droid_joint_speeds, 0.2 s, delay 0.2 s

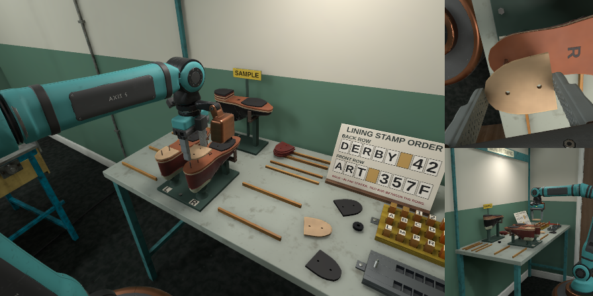R joints 23 -17 110 -1 87 77, 446 -162 212, -1 -1 -100, 99 -17 -1, 72. Camera -123 -499 611, 78 34 -52, 36 -93 -7

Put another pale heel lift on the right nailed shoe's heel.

[-0.01, 0.00, 0.01, -0.02, -0.01, 0.06, 0.45]
